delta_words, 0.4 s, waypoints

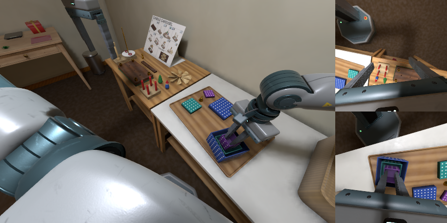R 257 428 190, 0 100 -1, -27 1 96, 25. L -280 219 494, 0 100 0, -86 0 51, 128. Base. Camera 525, 0 79 61, 100 0 0

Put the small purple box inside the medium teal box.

R down 40 near 1 tipaway 0 open 4 L right 0 tipaway 0 B500500500
